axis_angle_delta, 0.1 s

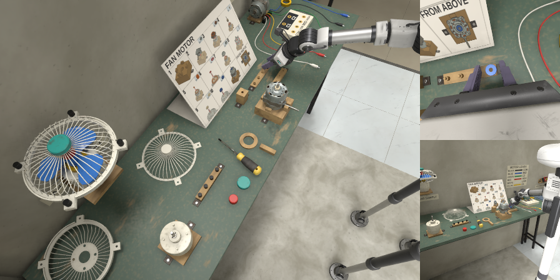R 870 -254 29, 62 0 -79, 0 -100 0, 40. Base. Camera 563 596 913, 31 -39 -87, -84 -53 -6

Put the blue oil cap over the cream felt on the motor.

position: 0.1 -0.1 -0.7; rotation: -0.54 -0.54 -0.64 0.1
base: 0.0 0.0 0.0
